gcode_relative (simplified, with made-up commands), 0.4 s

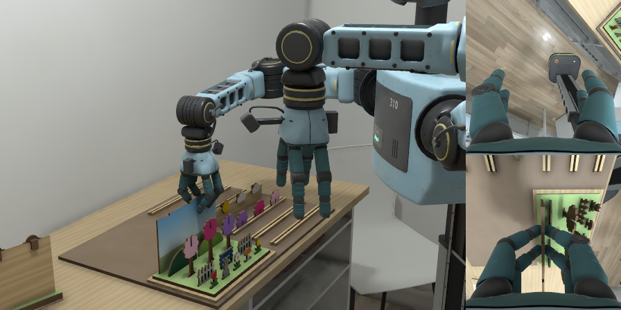R 479 -187 129, -4 -2 -100, -79 61 2, 0, tips 19 -8 130, 19 6 130, -19 5 130, -19 -8 130. L 362 305 335, 0 0 -100, 0 -100 0, 112, tips 19 66 131, 19 -66 131, -19 -66 131, -19 66 131. Base. Camera 569 1188 676, -11 -95 -30, -99 12 -1

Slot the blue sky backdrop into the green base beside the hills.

T1 G91 G1 X-0.4 Y0.4 Z-3.2 A1.3 B-1.1 C-0.1 S0.0
T2 G91 G1 X0.0 Y-0.1 Z0.0
